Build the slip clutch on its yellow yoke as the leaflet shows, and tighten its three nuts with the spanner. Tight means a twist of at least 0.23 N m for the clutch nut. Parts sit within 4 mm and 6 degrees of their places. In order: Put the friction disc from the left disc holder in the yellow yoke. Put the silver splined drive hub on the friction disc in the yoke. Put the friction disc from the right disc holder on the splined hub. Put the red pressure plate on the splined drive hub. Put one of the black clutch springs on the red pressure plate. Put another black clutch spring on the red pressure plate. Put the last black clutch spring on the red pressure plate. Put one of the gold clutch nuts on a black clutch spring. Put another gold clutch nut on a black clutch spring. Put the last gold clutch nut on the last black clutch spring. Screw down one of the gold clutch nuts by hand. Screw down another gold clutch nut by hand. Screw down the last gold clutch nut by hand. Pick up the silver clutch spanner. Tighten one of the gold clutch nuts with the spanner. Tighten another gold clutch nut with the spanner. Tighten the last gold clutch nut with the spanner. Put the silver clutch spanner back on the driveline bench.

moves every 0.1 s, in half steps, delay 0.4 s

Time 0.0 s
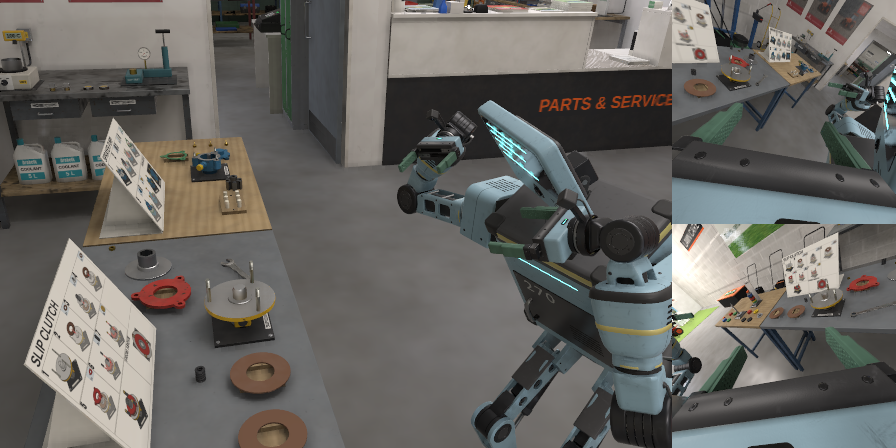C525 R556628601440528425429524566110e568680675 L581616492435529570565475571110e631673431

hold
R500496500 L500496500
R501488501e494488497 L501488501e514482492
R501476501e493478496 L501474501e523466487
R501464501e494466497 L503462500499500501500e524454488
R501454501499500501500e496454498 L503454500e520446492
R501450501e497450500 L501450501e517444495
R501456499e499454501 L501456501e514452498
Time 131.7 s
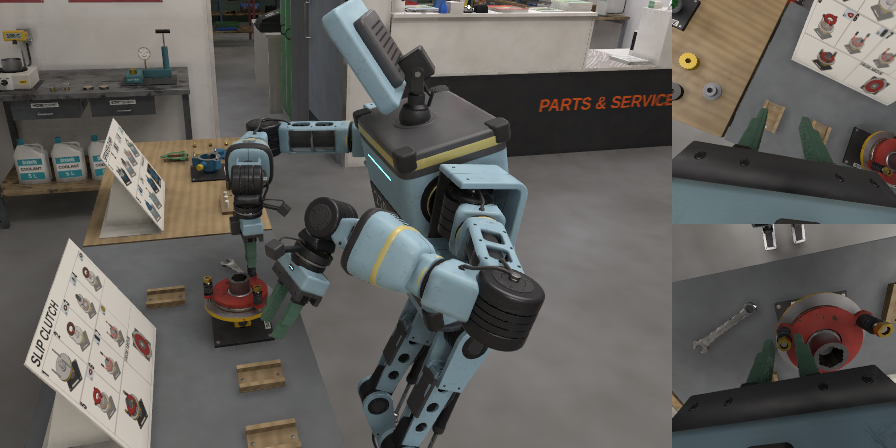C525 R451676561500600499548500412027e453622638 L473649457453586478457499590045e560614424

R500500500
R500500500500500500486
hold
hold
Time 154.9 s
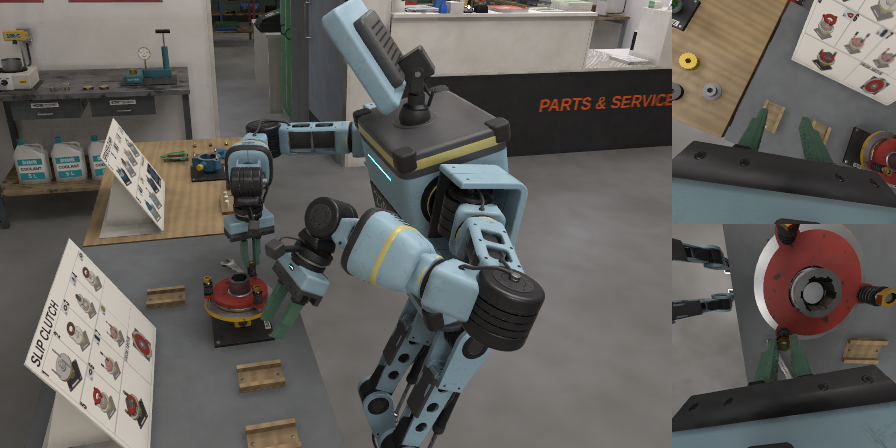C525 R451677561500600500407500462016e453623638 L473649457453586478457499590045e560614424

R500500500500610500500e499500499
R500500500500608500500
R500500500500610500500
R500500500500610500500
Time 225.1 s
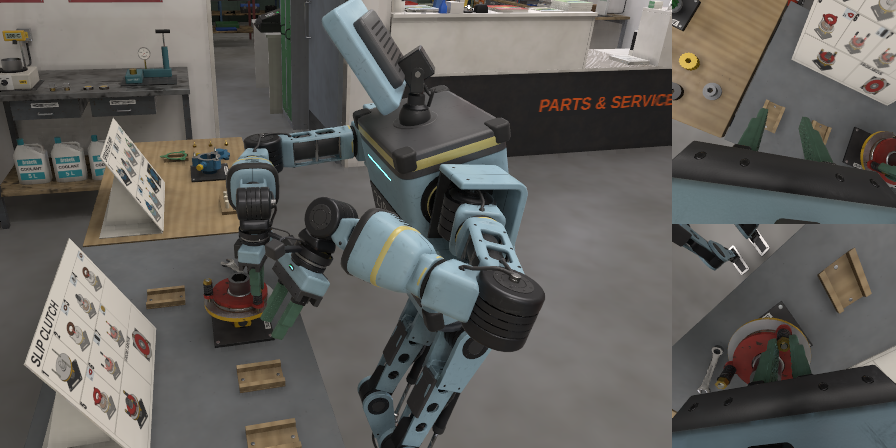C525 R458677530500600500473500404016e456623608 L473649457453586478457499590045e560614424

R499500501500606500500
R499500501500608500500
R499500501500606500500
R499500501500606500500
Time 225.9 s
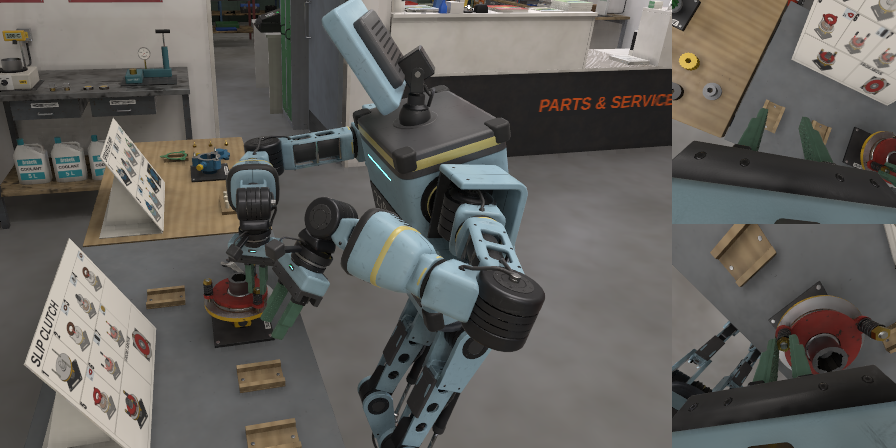C525 R458677530500600499404501528016e456625608 L473649457453586478457499590045e560614424

R499500501500606500500
R499500501500606500500
R500500500501606501500
R500500500501604501500
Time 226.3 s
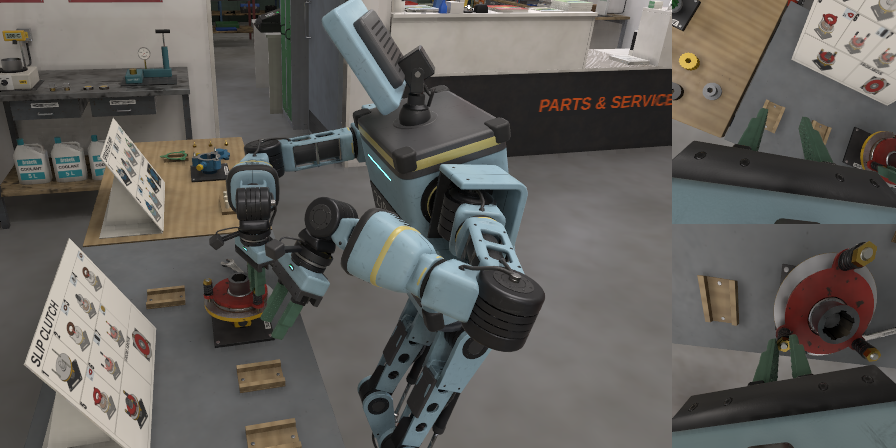C525 R458677530500600499452501588016e456627608 L473649457453586478457499590045e560614424

R500500500499584501500
R500500500499566501500
R500500500500546500500
R500500500500532500500
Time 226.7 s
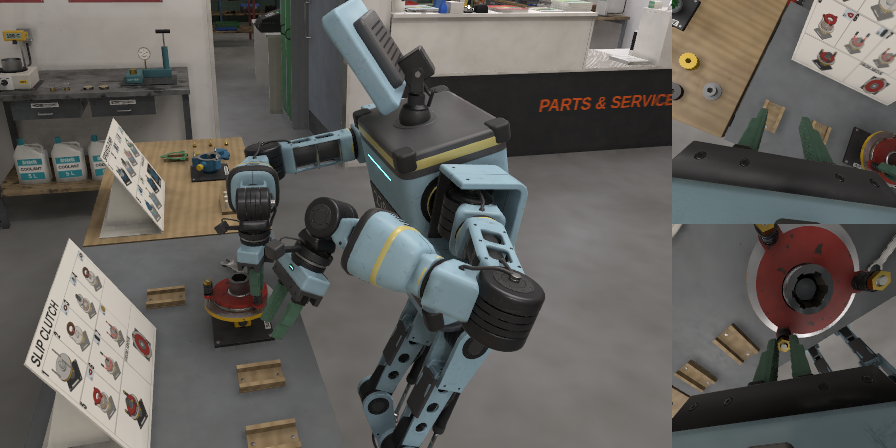C525 R458677530500600500538500593016e457629607 L473649457453586478457499590045e560614424

R500500500500518500500
hold
hold
R500500500500500500512
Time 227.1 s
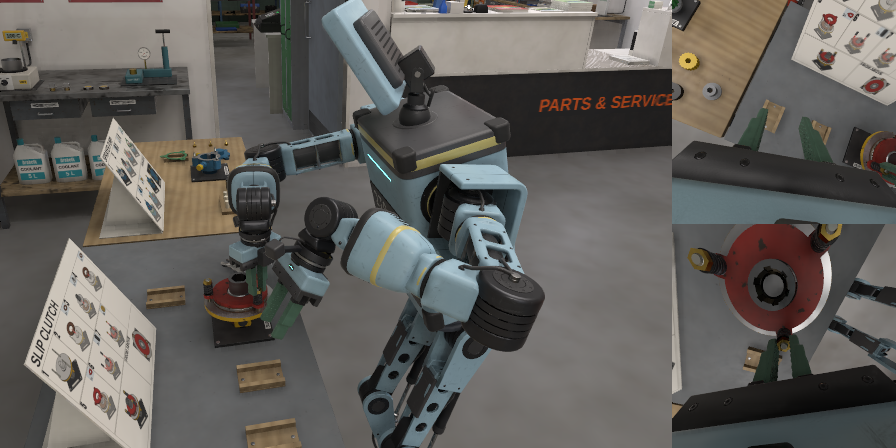C525 R458677530500600500572500569016e457630607 L473649457453586478457499590045e560614424

hold
hold
hold
R500498500
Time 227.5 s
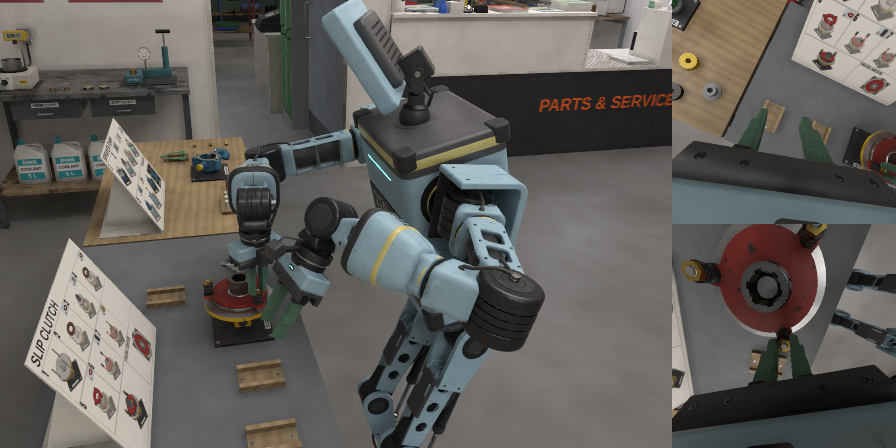C525 R458677530500600500578500563016e457630607 L473649457453586478457499590045e560614424

R500488500
R493474504
R464454526503500503500
R433444555508500506508
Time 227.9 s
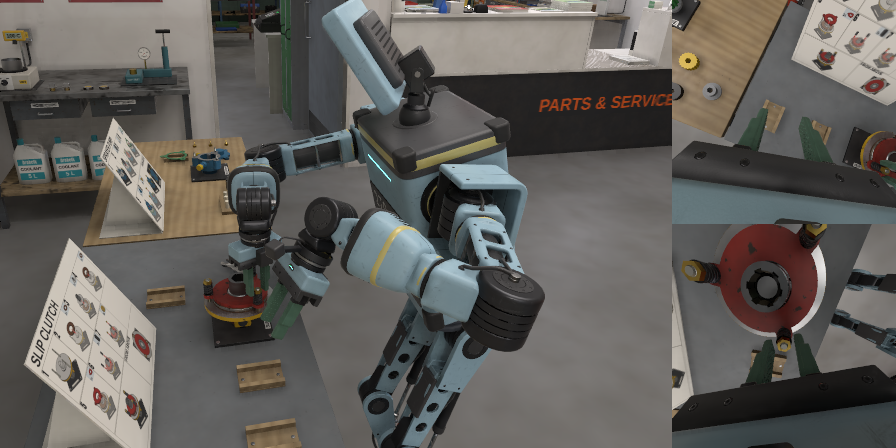C525 R458677530500600500578500563028e457630607 L473649457453586478457499590045e560614424

R423458584511500509500e483450560
R426484603511500509500e485462580
R437508614512502510500
R448524617515502510500
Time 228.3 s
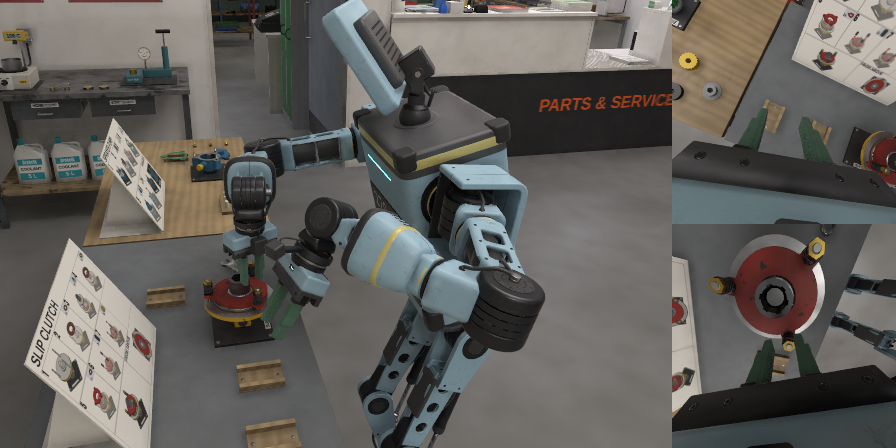C525 R451668536498600502578500563034e455624611 L474649457453586478457499590045e560614424

R461540619515500510500
R468548618514500512500
R481558614512500510500
R492568612514500509500
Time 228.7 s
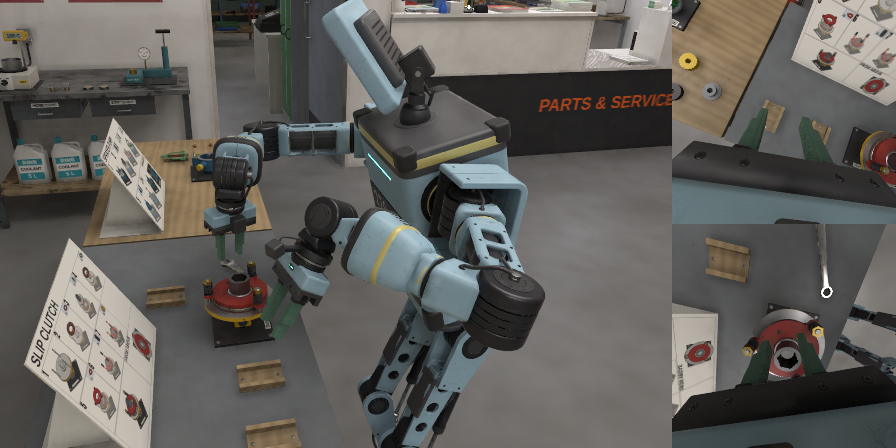C525 R437669560490599512578500562036e453620630 L473649457453586478457499590045e560614424

R504576603514502509500
R510578595511502509500
R515568577510500507500
R517552556507500504500e516514537
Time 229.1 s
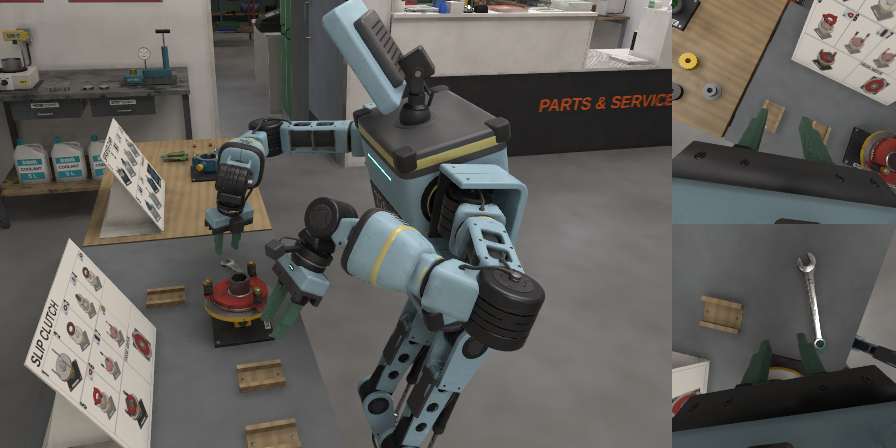C525 R432679582483597520578500563036e454623645 L473649457453586478457499590045e560614424

R512534533504500504500
R507520519
R504510507
hold
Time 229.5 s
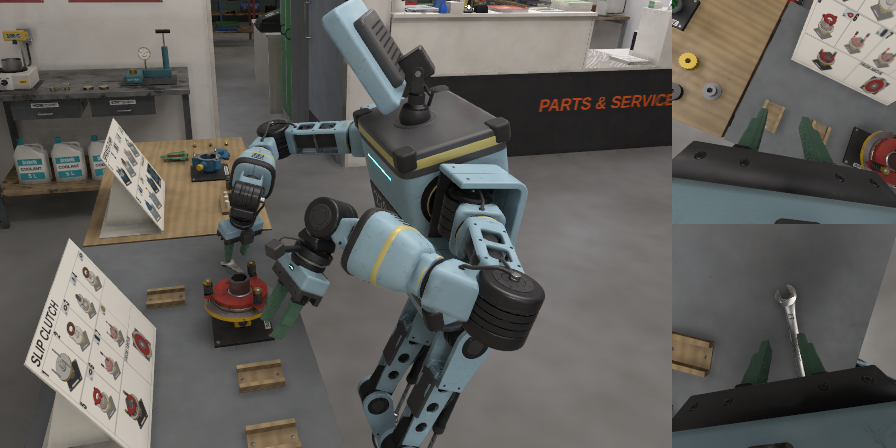C525 R435696602478593528578500562036e460630661 L473649457453586478457499590045e560614424

hold
hold
hold
hold
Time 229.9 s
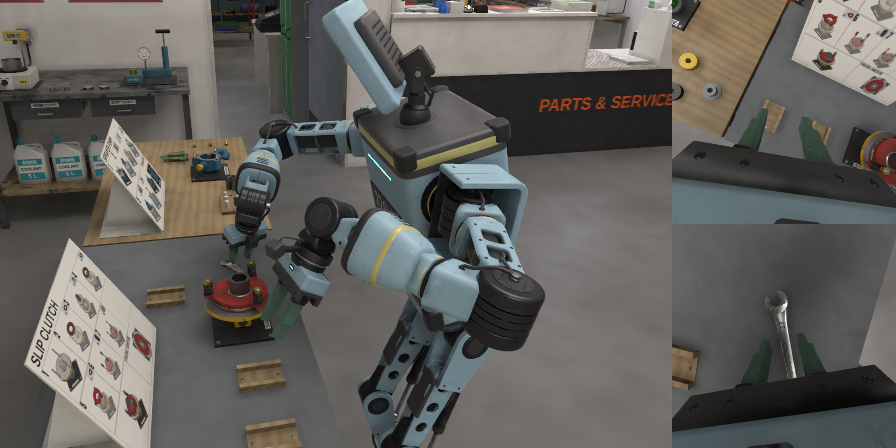C525 R436698604476593529578501562036e461631663 L473649457453586478457499590045e560614424

hold
R497514500
R497528500500502500500
R497538503
R496538501500502500500
R497530500
R500518500
R500510500
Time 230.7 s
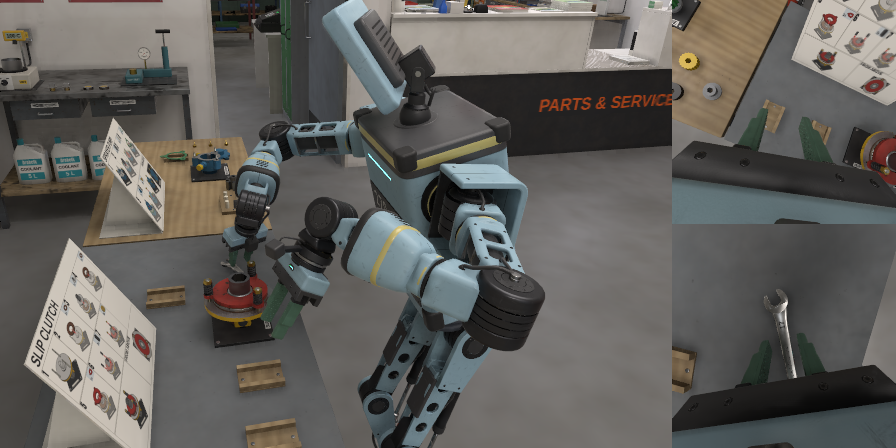C525 R436702604477593529579500561036e461634662 L473649457453586478457499590045e560614424

R500506500
hold
hold
hold
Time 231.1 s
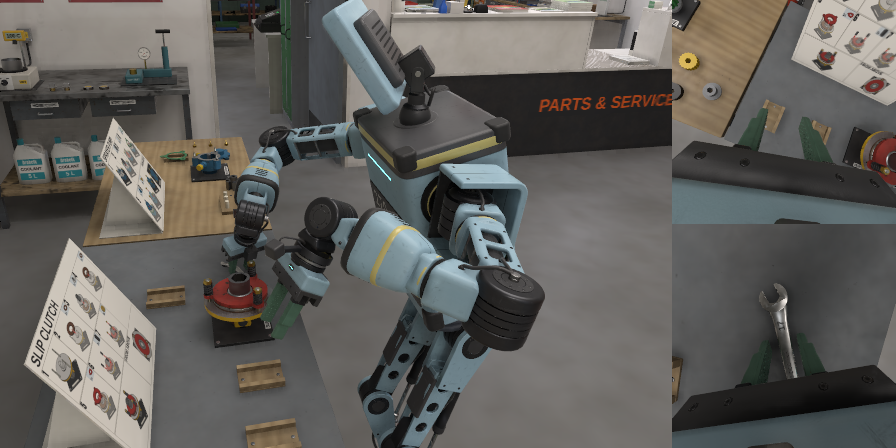C525 R435708604477593530579500561036e461636661 L473649457453586478457499590045e560614424

R500500500500500500464
hold
hold
hold
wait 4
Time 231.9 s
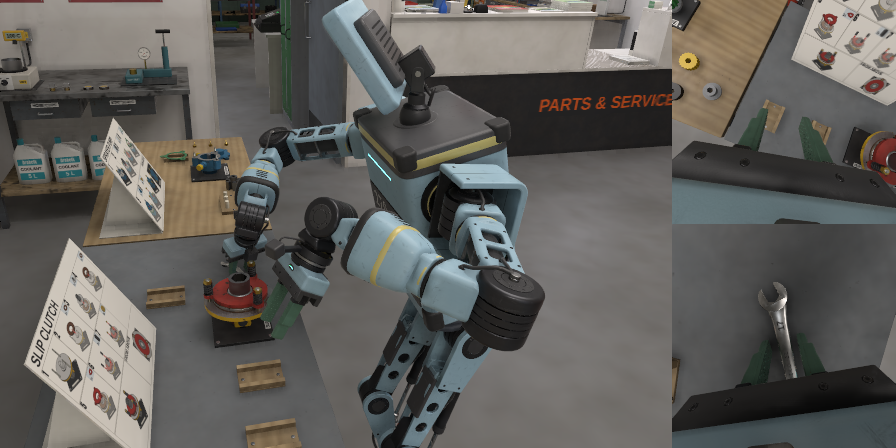C525 R435709604477593529579500561036e461636661 L473649457453586478457499590045e560614424

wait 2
R500488500
R504470499500496500500
R519434493497476494500
R537400487496452487500e502442531
